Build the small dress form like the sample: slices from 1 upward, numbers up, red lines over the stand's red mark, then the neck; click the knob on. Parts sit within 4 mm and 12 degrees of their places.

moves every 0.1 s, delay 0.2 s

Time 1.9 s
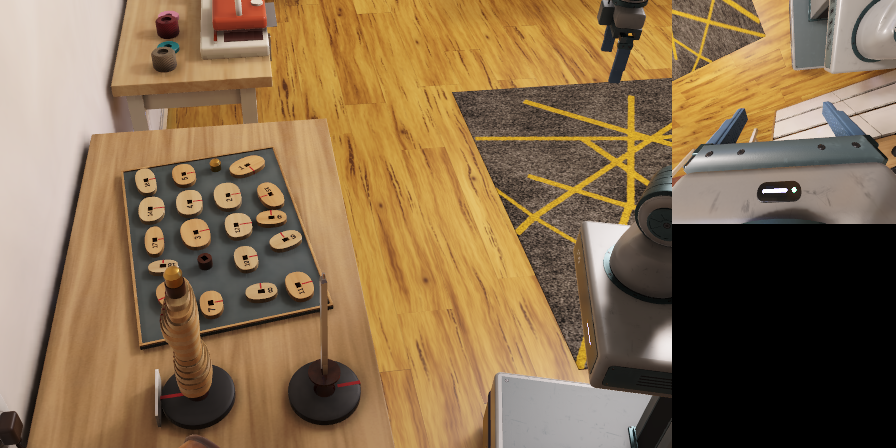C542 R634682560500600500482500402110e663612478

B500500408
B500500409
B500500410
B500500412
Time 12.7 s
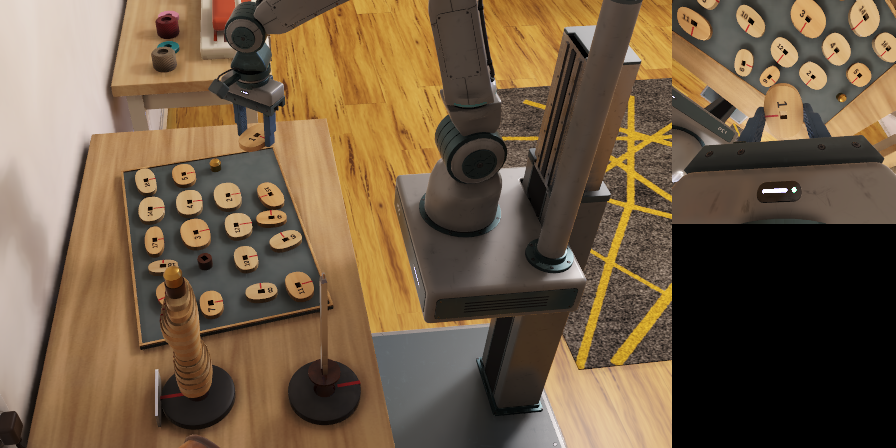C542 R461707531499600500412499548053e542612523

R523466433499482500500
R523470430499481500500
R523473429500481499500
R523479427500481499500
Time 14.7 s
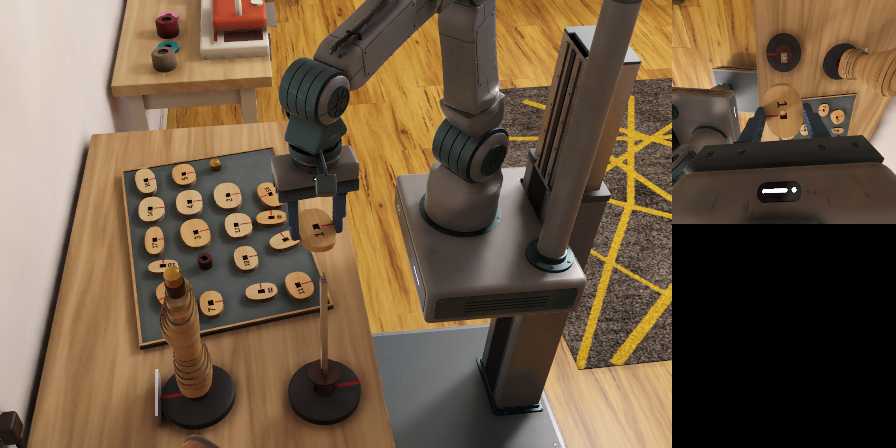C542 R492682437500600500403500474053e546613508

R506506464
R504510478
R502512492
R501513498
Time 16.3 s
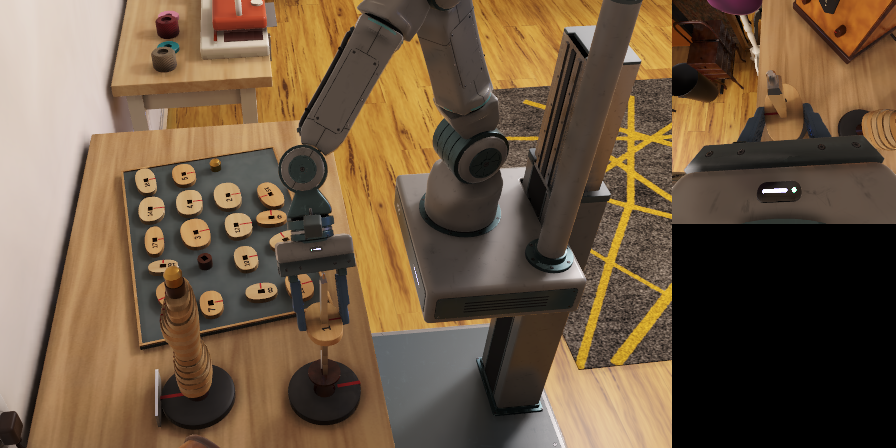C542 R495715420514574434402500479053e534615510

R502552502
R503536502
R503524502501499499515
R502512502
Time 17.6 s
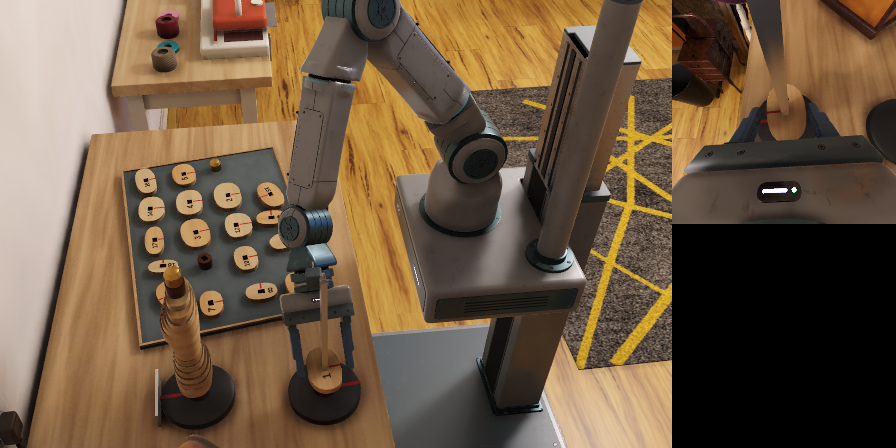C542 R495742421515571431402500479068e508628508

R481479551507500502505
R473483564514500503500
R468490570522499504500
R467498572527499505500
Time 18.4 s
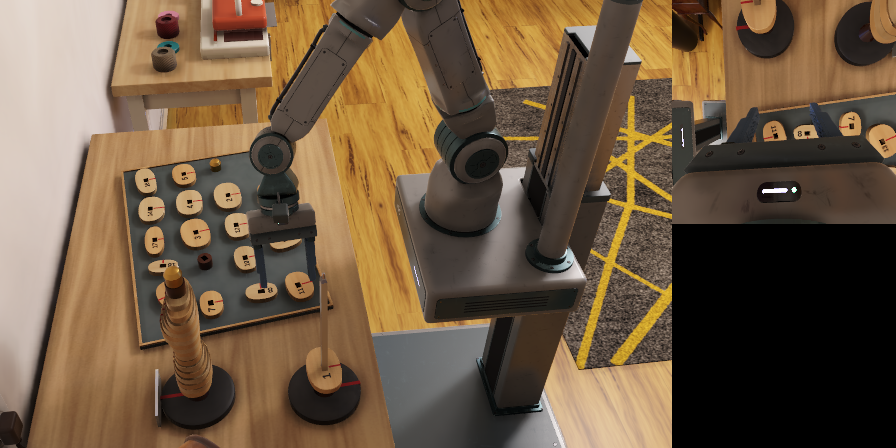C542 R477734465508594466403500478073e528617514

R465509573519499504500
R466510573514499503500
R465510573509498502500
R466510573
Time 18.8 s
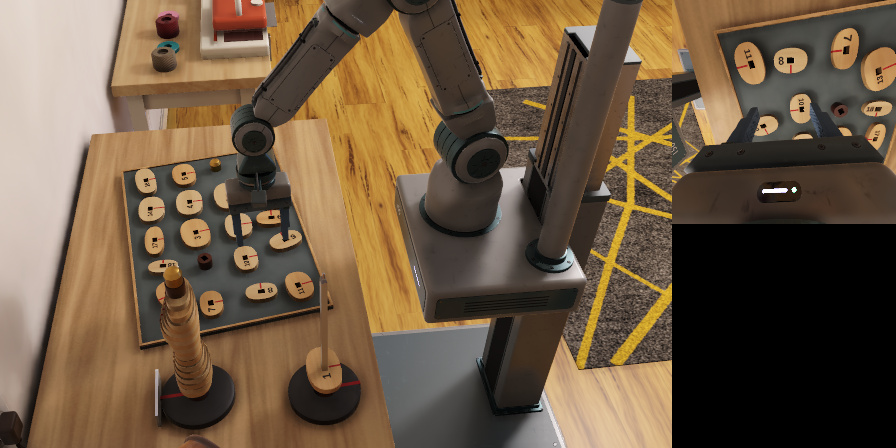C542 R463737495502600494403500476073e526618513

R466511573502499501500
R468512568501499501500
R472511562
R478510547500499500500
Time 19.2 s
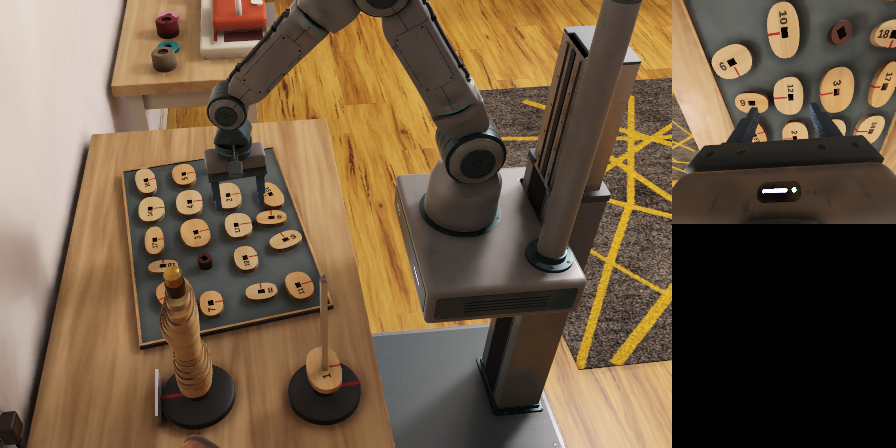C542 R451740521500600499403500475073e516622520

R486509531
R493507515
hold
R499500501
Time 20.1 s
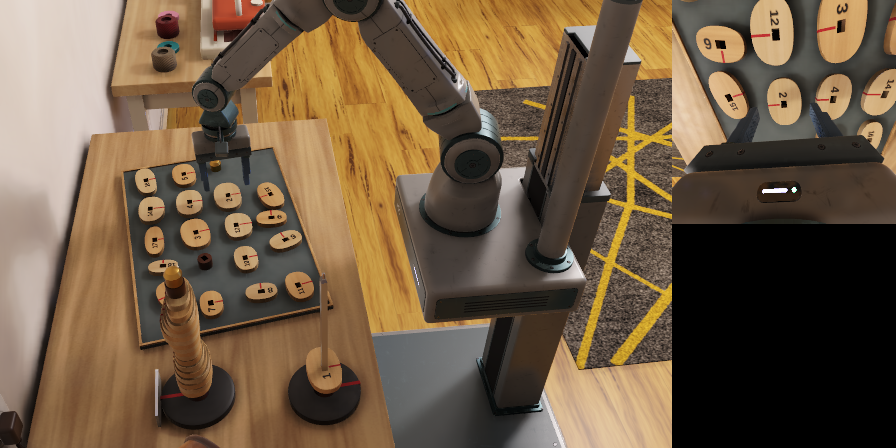C542 R441745543500600500404500474073e506628529

R499518500
R500515500e492506505
R500511500
R500507500
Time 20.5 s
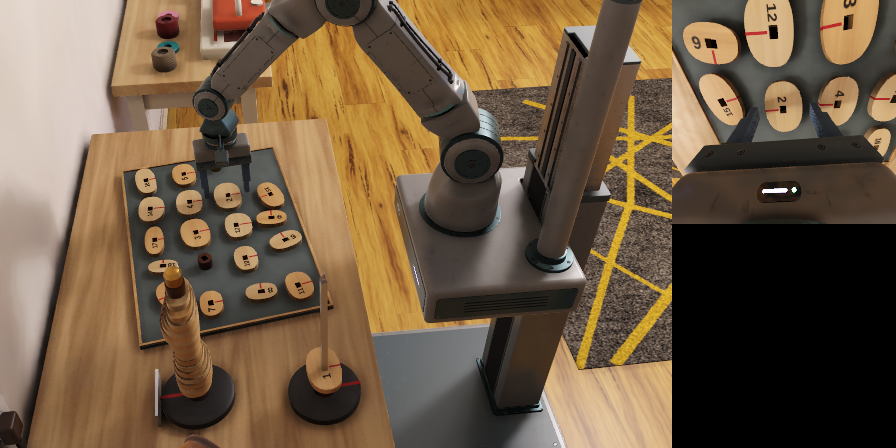C542 R441751543500600500404500473073e503631529

hold
hold
R501499500500500500479
hold
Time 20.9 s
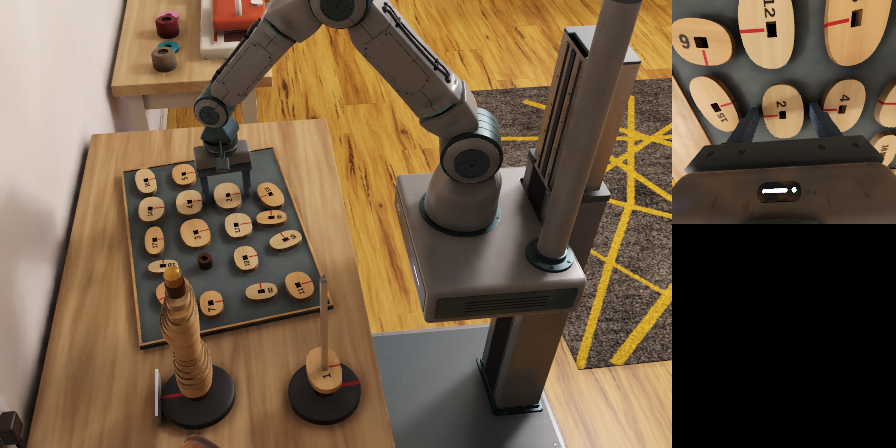C542 R441755543500600500404500473073e501632530

R500500500
hold
hold
hold
R500488500
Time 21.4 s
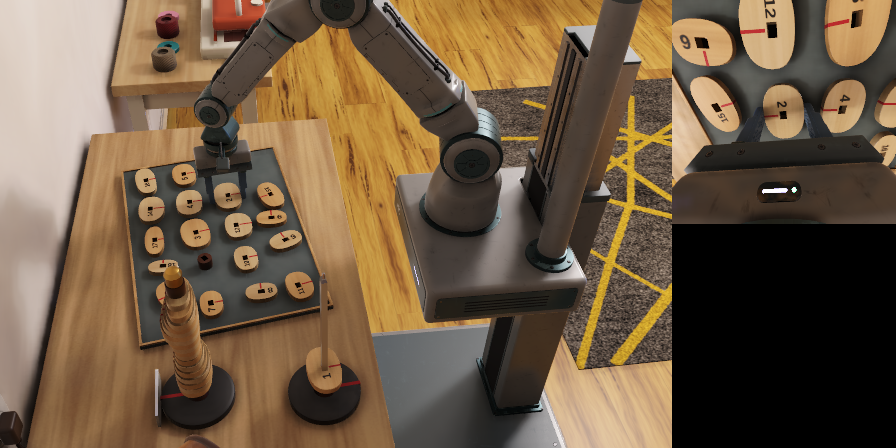C542 R441754543500600500404500473056e501632530

R501474499
R505455490
R511443479
R517438468
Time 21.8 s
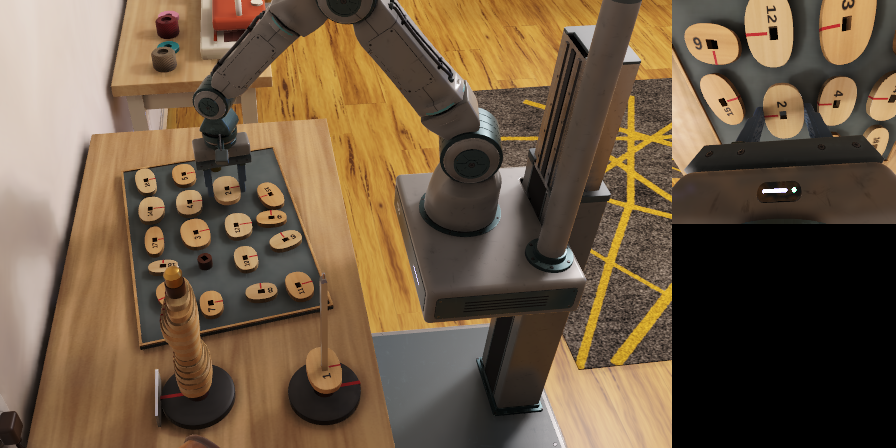C542 R441748542500600500404500474056e504630530

R521440460500501500500
R524443454
R525446451500501499500
R527449448
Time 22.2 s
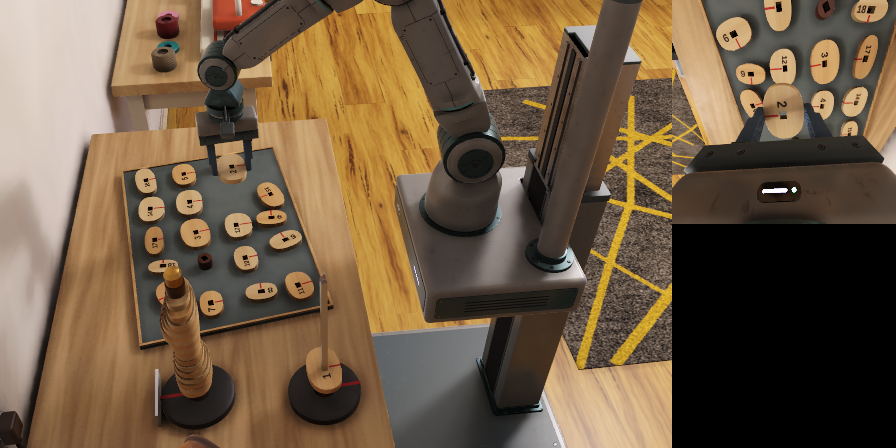C542 R448723528499600500403499474056e521619524

R527452446500501499500
R528455444
R529457443
R530461440500501500500
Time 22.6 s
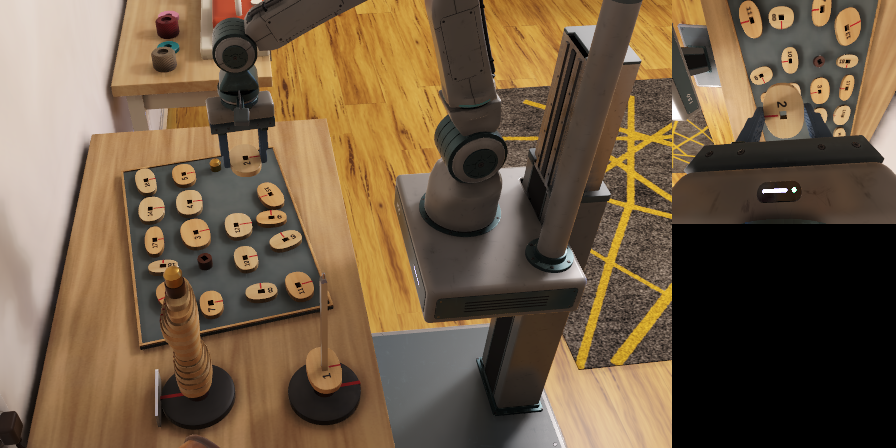C542 R459702507500600500403500475056e539613520

R531465438
R532471436
R533477435499501499500
R534485433
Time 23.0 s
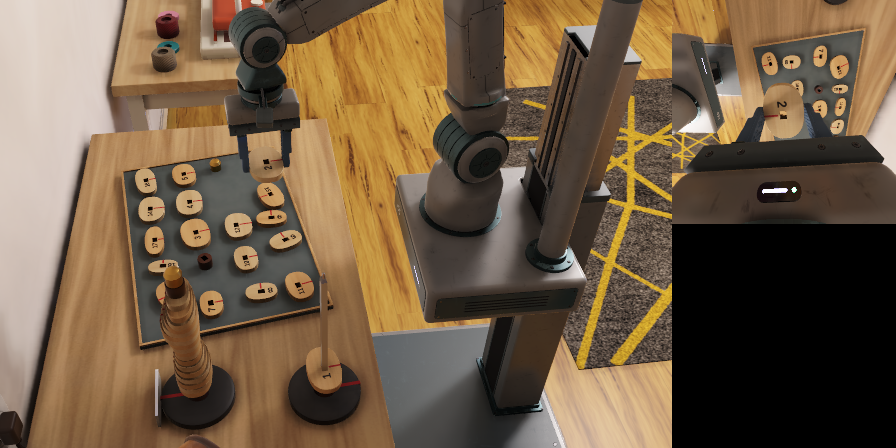C542 R471687482499600500403499476056e549611519

R534493433
R532498438500501500500
R527500446
R520500461
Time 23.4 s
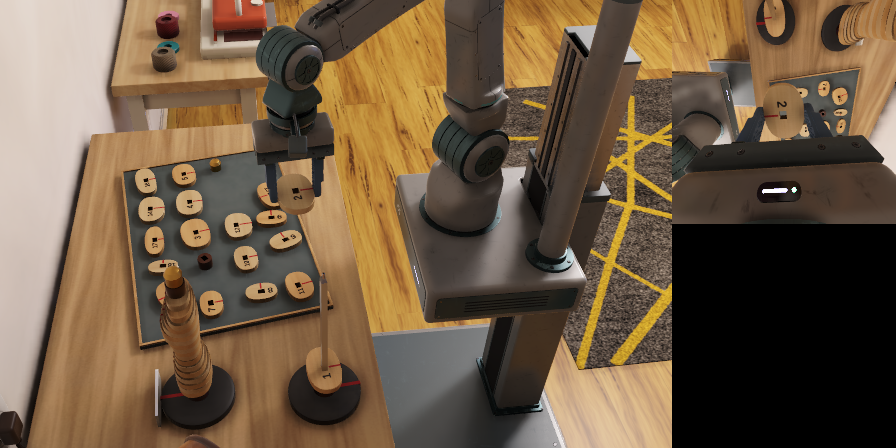C542 R485682455500600500403500477056e550611515

R513500475
R506500488
hold
hold
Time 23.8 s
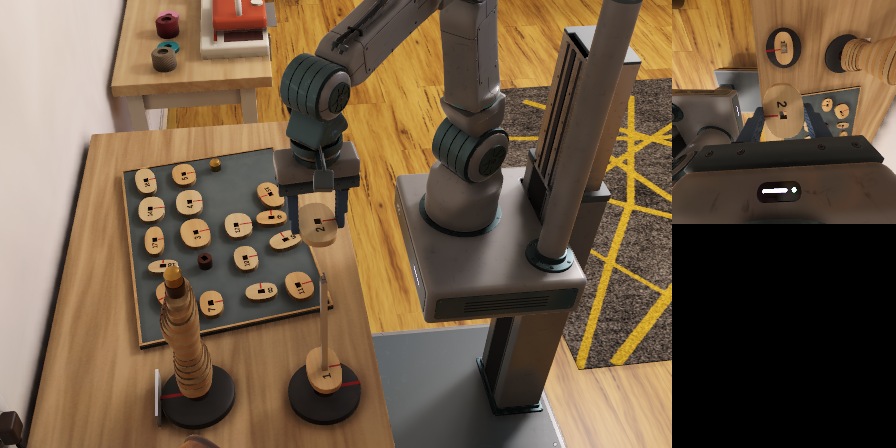C542 R492681441500600500402500478056e547612510

hold
hold
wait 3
R500500501
hold
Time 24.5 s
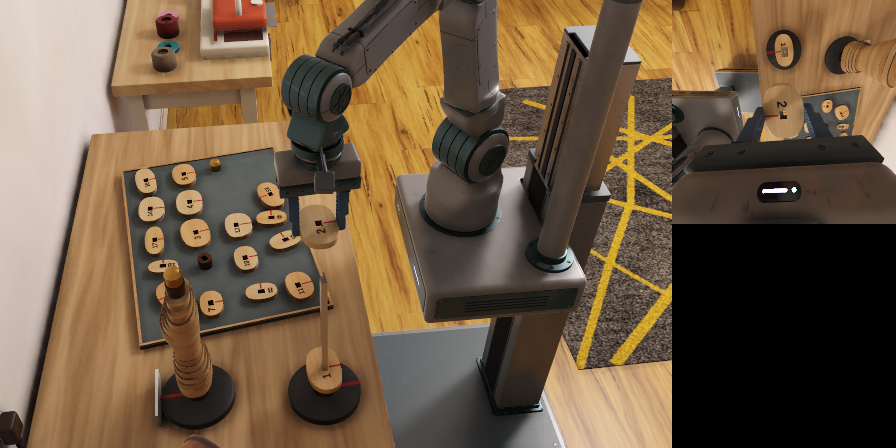C542 R492682440500600500402500478056e546612509

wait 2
R501499490
R502499478
R504501462
R505503455
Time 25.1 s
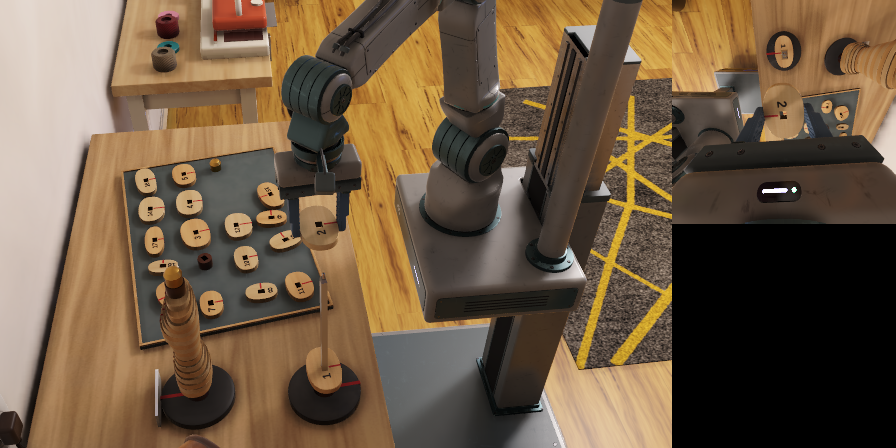C542 R493681438500600500402500478056e546612509

R504506462
R502510477
R501512491499500500500
R501512497
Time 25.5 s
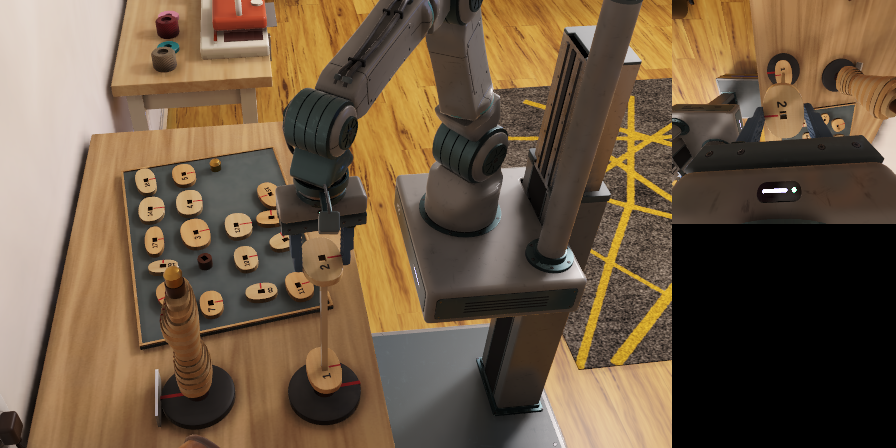C542 R494683422500600501402500478056e539616499

R501513499498500500500
R500514500496500499500
R500517501491500497500
R500521501484499496500
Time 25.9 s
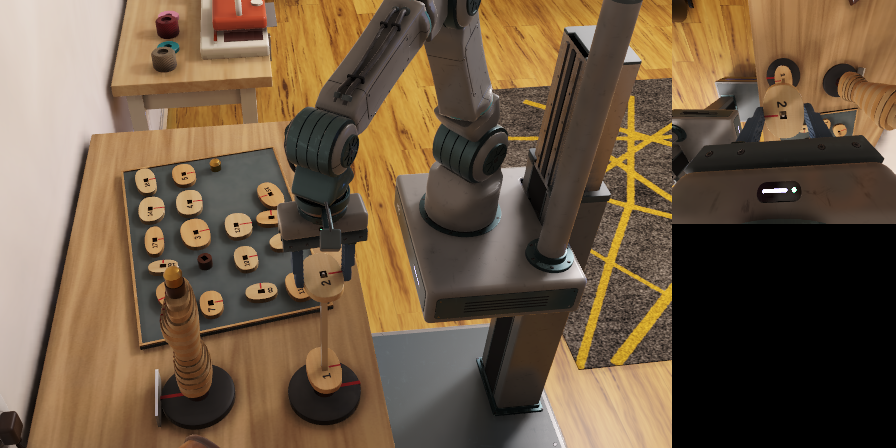C542 R494689421500600499402500478056e538617497

R501526500474499494500
R502530500466500492500
R502536500465500492500
R501540500469500493500
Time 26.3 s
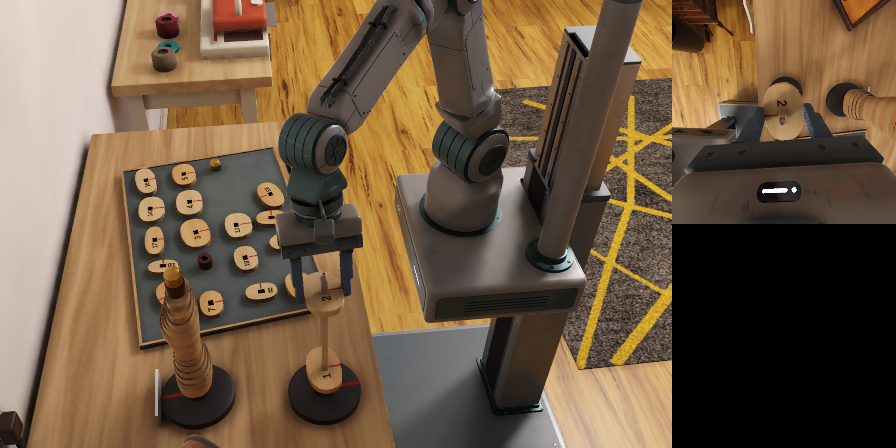C542 R494698421507596472403500477056e539615504

R501544501473500493500
R501550502481500495500
R501558502490500498500e446522501
R501556502e448525499
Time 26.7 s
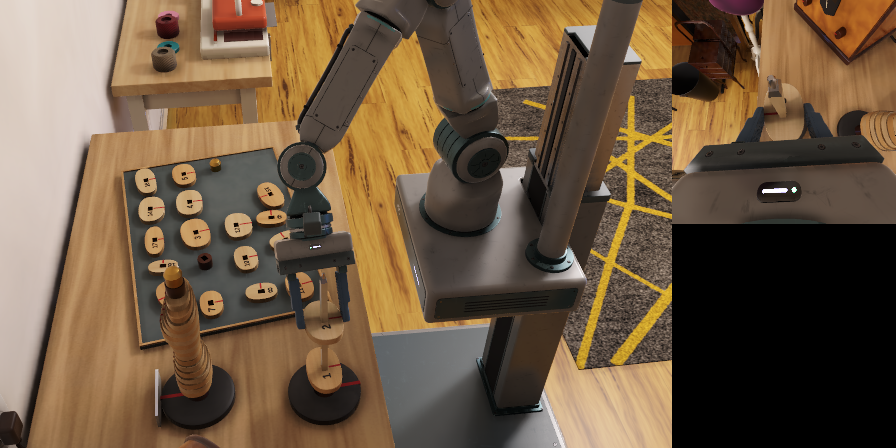C542 R494714420515574434402500478056e534615511

R501547502
R502532502
R502521502500499500515
R501511502
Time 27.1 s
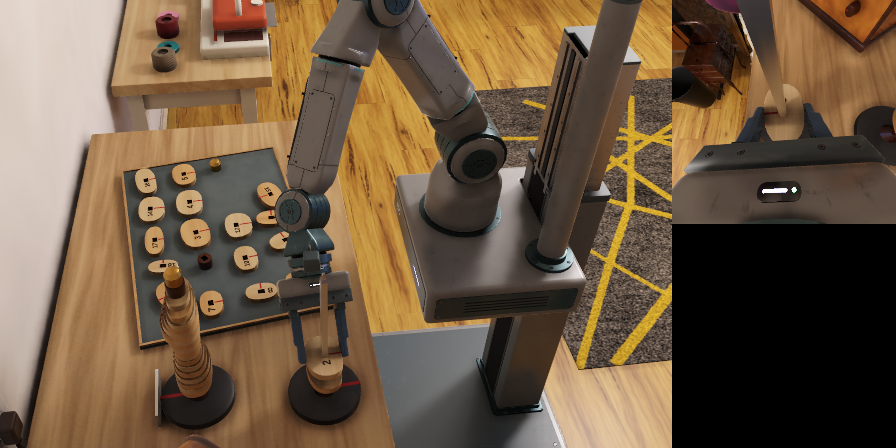C542 R494735420515571431402499478056e514624511

R501504502
R500500500501500500500
R501500499
hold
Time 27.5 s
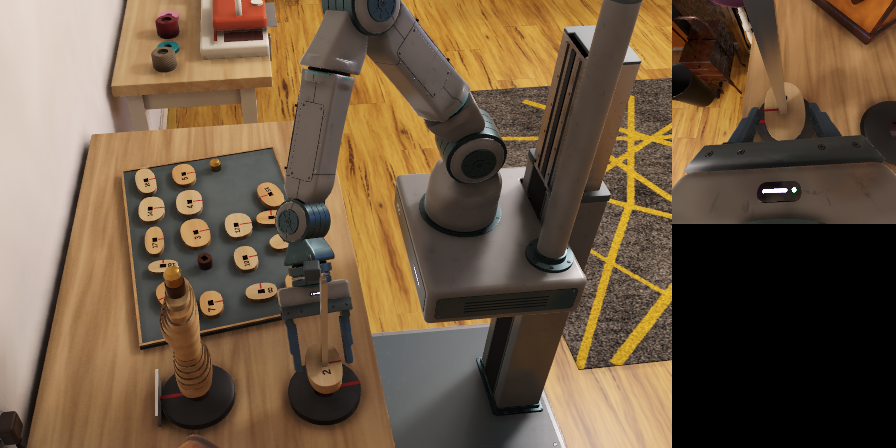C542 R495739421515570431402500478071e508628511

hold
hold
R497492509
R492486520
R480483538505500501500
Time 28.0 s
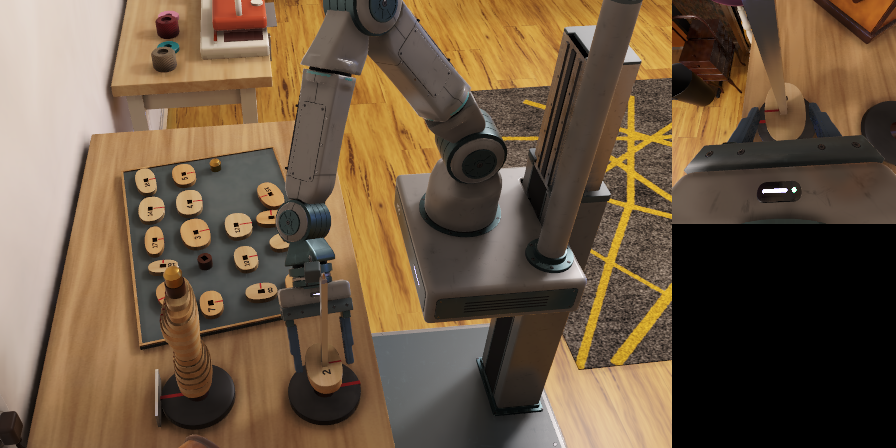C542 R495739421515571431402500478071e509627510

R468486551512499503503
R459493558522499505500
R455500561528498506500
R452505561531498508500
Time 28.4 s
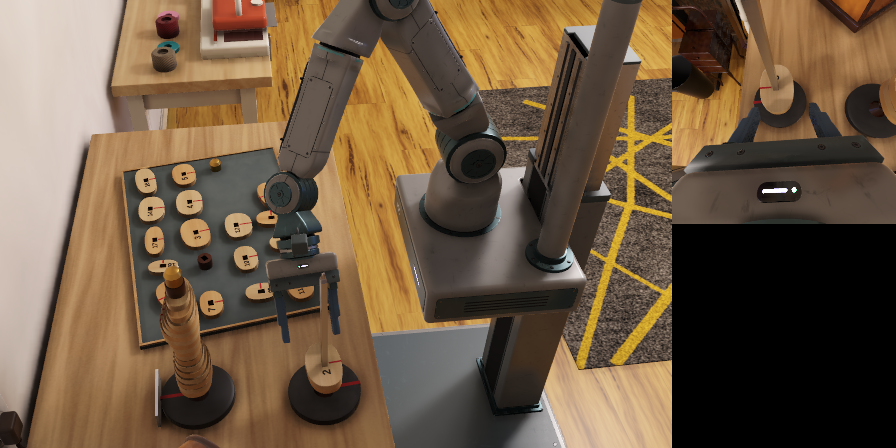C542 R487733434514576437403500478074e518621514

R451507562531498508500
R452508563528497508500
R451510563525497507500
R451511563518497505500
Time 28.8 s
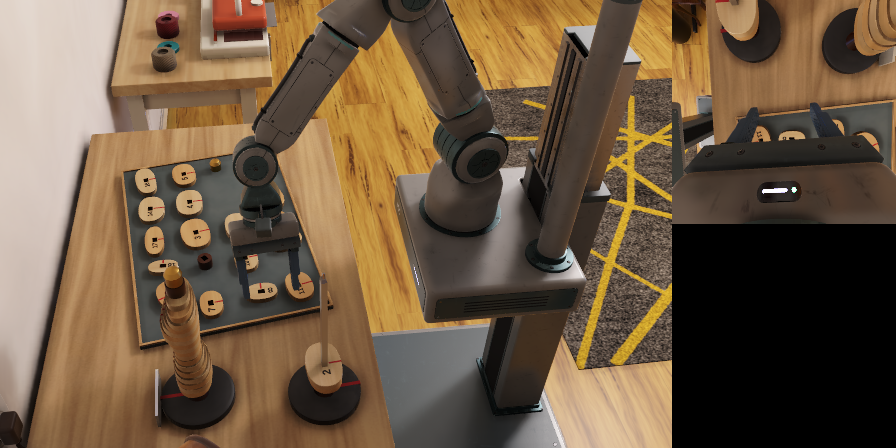C542 R469734459507596471403500475074e523620509

R451512562512497504500
R452512563506497502500
R453513561503496501500
R457513556501497501500
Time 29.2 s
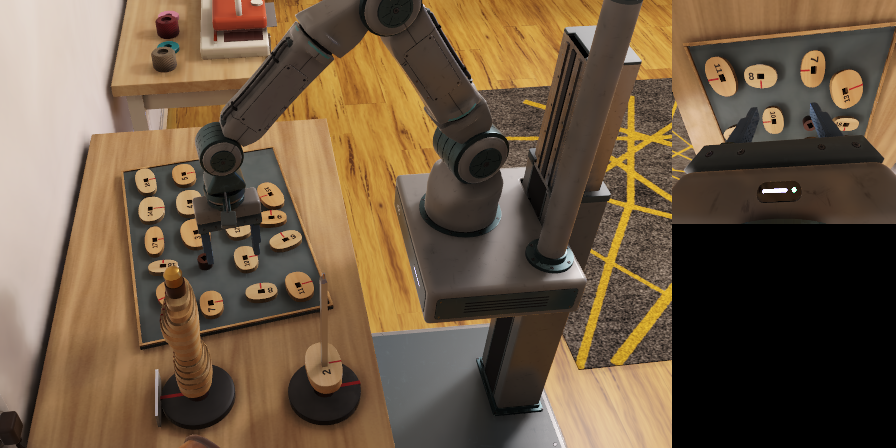C542 R450738485501600497404500471074e515624507

R463512548500497501500
R474510534
R484509520
R493506508
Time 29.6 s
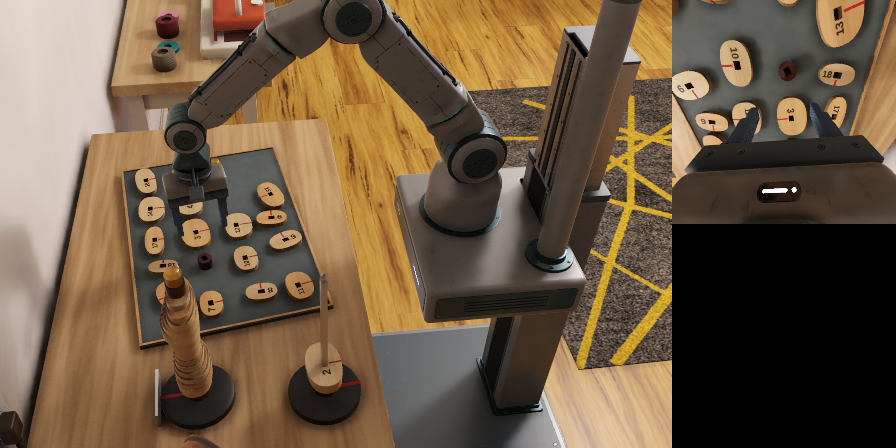C542 R432743508500600500406500466074e503631515

hold
hold
R500499500
hold
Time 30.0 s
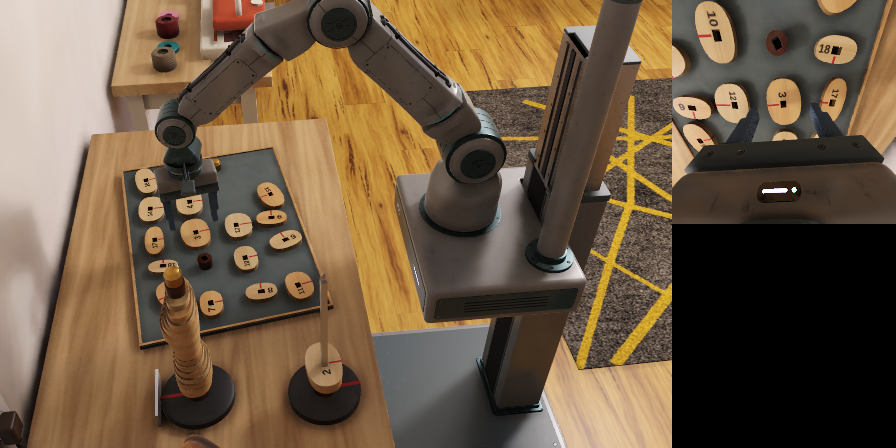C542 R428746513500600500406500466074e499634517

hold
R500507499
R500515499
R500520499
R500518500
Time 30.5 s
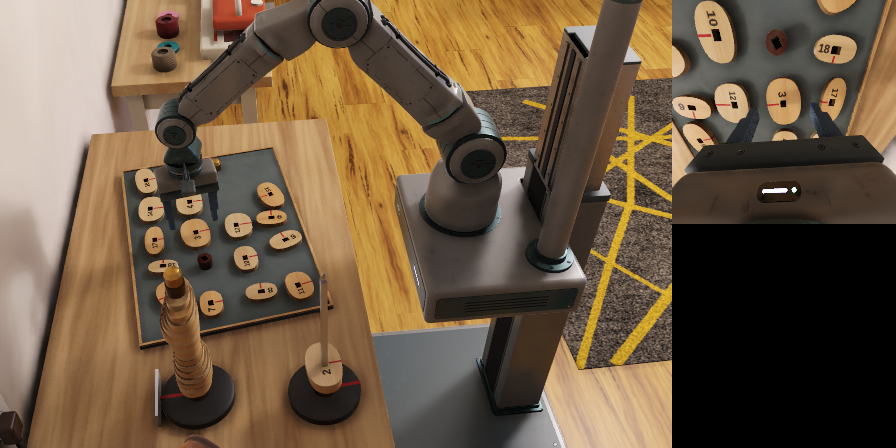C542 R428746513500600500406500466074e499634517

R500513500500499500500
R500509500
R500505500
hold
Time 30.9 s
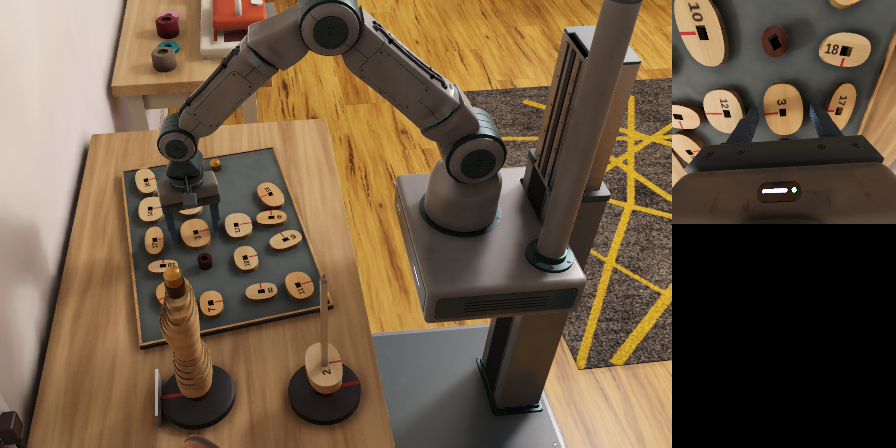C542 R428753513500600500406500466074e496637516

hold
R500499500500500500478
hold
R500500500
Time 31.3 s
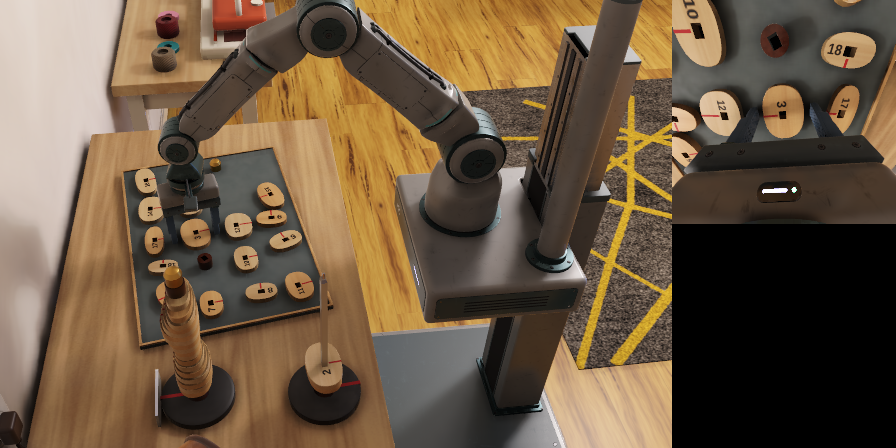C542 R428755513500600500406500465074e495638516

hold
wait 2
R500488500
R501474499
R507454493500501500500e524478502
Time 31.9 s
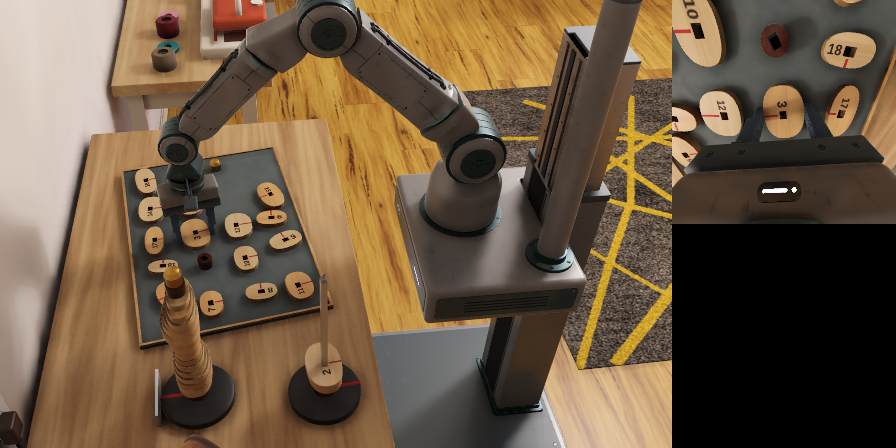C542 R428755513500600500406500465056e495638516

R514441485
R522435476501501500500
R528436469501502500500
R533440463500502499500
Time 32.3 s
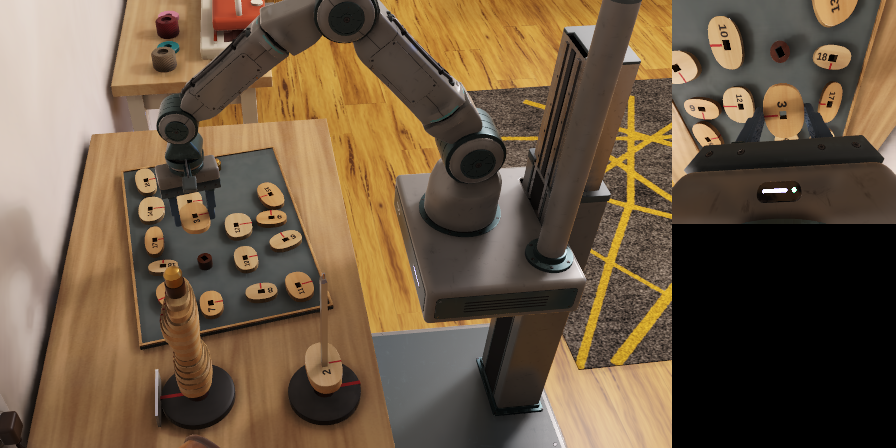C542 R431738510500600500406500466056e504630517

R535442461500502499500
R537446459500502499500
R538448457500503499500
R540451455500503500500
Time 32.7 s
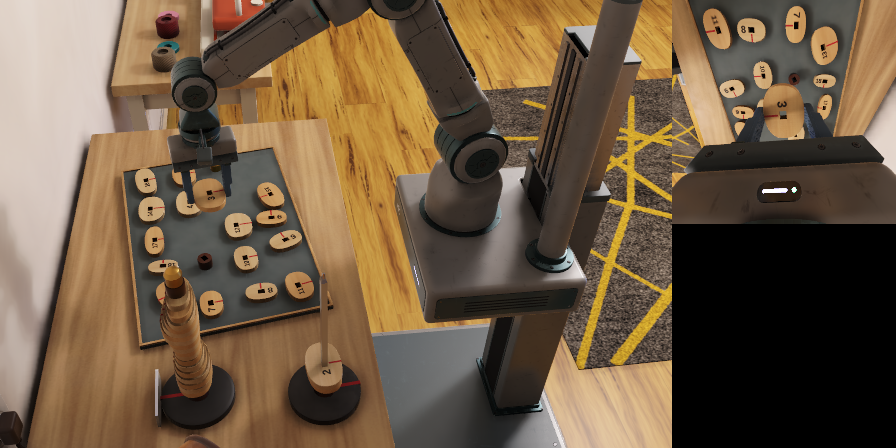C542 R441716498500600500405500468056e523619514

R542455453500503500500
R545460450
R546466448500503499500
R548476445500503499500
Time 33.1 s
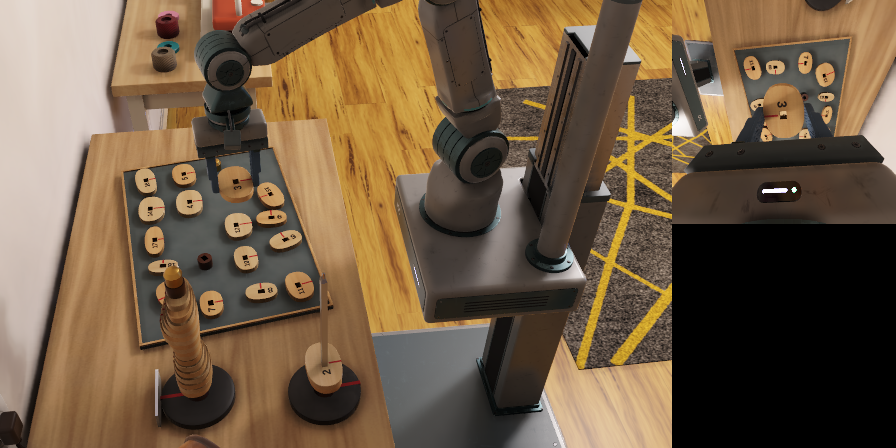C542 R459693478499600500404499472056e538614513

R549487444500503499500
R546495448500502500500
R540498455499502500500
R530499468
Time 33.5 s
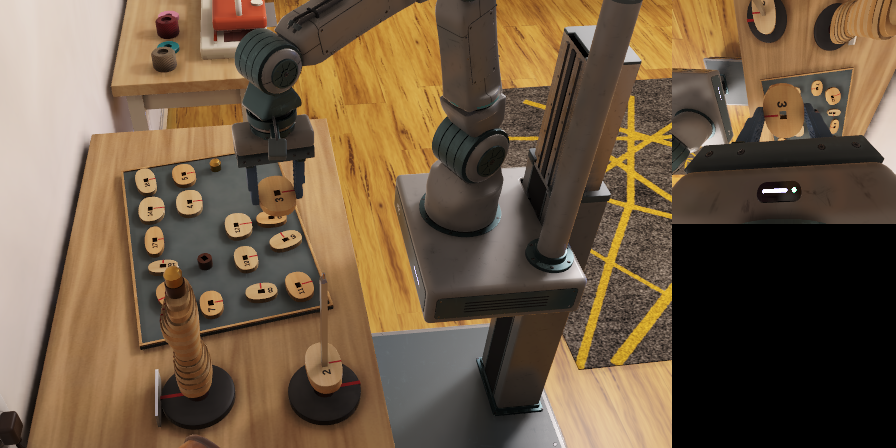C542 R476683459500600500403500476056e546612512

R519500479
R509500490
hold
R500500500
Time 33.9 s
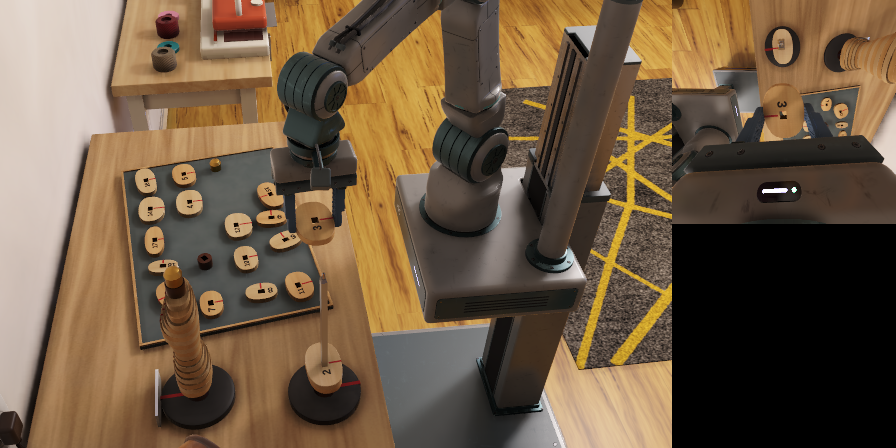C542 R492682441500600500402500478056e547612509

hold
R500500498
R501500488
R502500476
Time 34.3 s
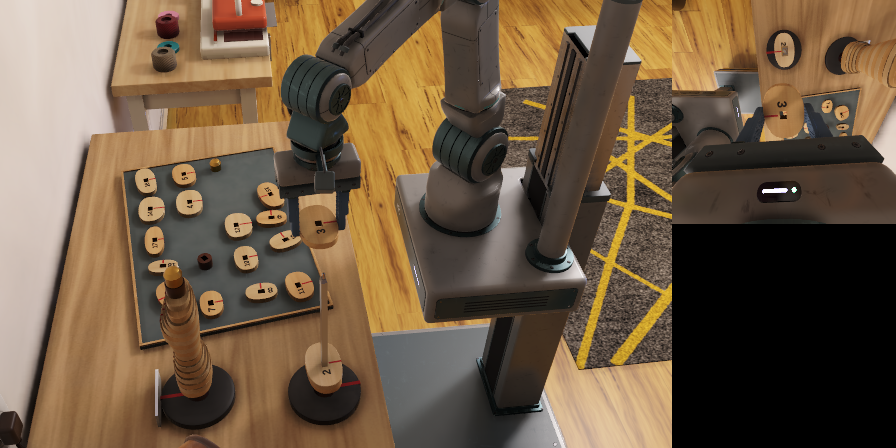C542 R492682440500600500402500478056e547612509

R504501461
R505503454
R504507464
R502511480
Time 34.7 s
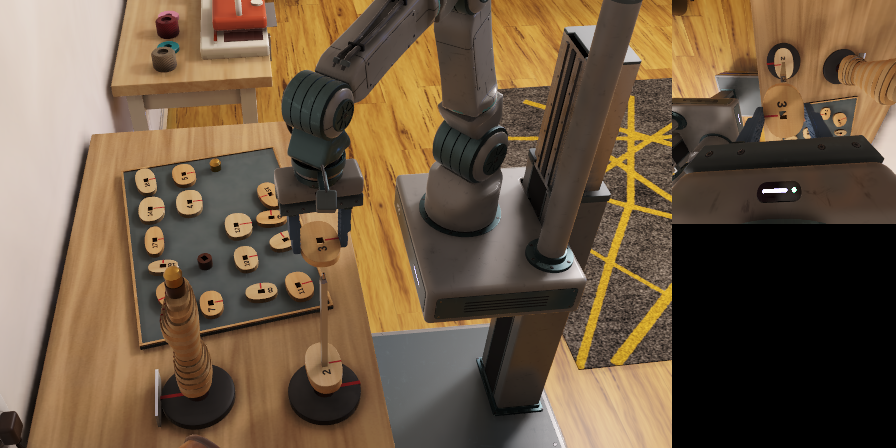C542 R494682429500600500402500478056e543614504

R501513493
R501514498499500500500
R500515500497500499500
R500516501493500498500
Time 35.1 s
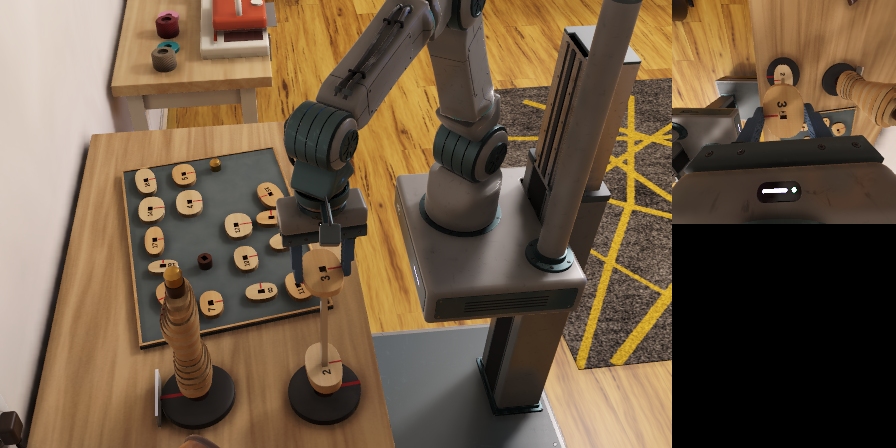C542 R494687421500600500402500478056e539617497

R501522500482500495500
R501530499471500493500
R501534500466500492500
R501536500467500493500
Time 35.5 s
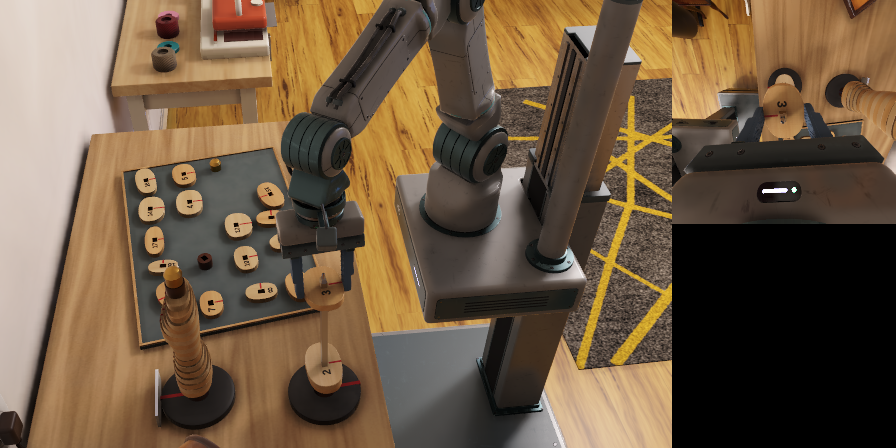C542 R494695421505598483403501478056e540616500

R500539500470500493500
R500550501475500494500
R500561501481500495500
R500561501489500498500
